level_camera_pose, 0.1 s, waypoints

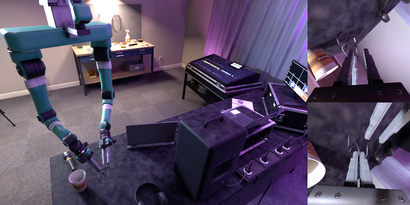R -305 877 670, 58 80 -16, 81 -57 11, 4. L -272 874 724, 20 43 -88, 84 -54 -8, 24. Base. Camera 1007, 1 52 85, 100 -2 0
R424719417558580484581443511004 L432718431520543412584446492024 B500500500

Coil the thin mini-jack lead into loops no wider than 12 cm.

R424719417558580484582443510000 L432716436524543413590457504024
